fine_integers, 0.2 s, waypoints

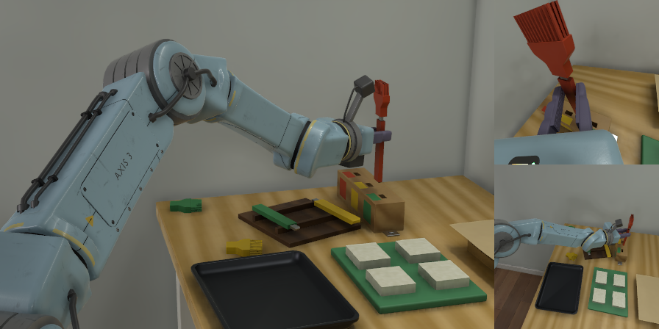R 881 -145 155, 90 -43 -11, -43 -90 0, 19. Camera -421 -431 528, 88 36 -31, 37 -93 -1
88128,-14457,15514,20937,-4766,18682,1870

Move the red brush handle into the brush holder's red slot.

92830,-11161,15443,20871,-4794,18685,34
